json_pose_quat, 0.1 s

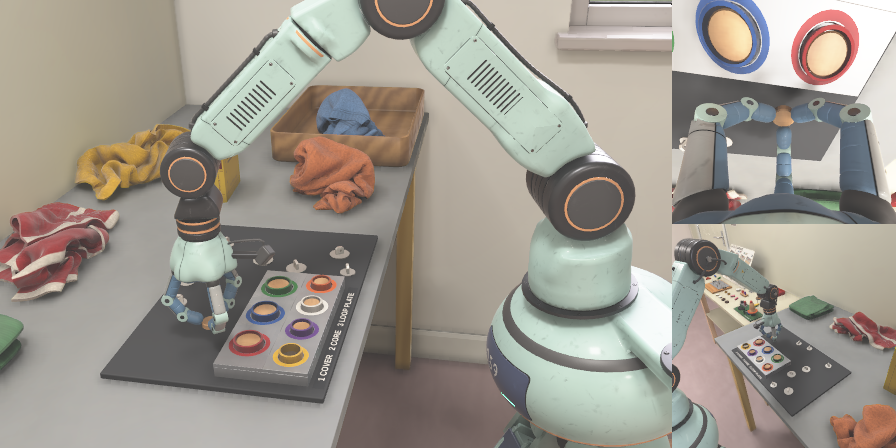R 502 -74 44, 0 0 -100, 70 71 0, 20, tips 0 -19 132, 15 9 132, -16 9 133. Base. Camera 484 840 633, -17 -88 -44, -98 20 -3
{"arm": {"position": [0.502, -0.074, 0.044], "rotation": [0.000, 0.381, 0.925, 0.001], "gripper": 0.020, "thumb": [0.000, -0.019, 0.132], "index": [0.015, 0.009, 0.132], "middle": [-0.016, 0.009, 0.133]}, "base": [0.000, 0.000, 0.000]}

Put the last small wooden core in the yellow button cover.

{"arm": {"position": [0.472, -0.046, 0.061], "rotation": [-0.001, 0.381, 0.925, 0.001], "gripper": 0.005, "thumb": [0.000, -0.016, 0.131], "index": [0.012, 0.007, 0.130], "middle": [-0.010, 0.006, 0.129]}}
